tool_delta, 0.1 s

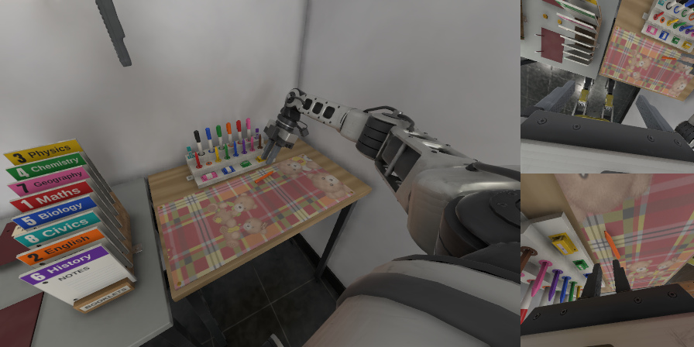R 23 389 545, -44 87 -23, 52 4 -85, 21. L -219 40 241, 0 100 0, 81 0 58, 110. Base. Head -36 40. Camera 459, 0 64 77, 100 0 0

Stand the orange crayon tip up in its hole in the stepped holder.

R511508509489499487500 L500500500 B500500500 E500499
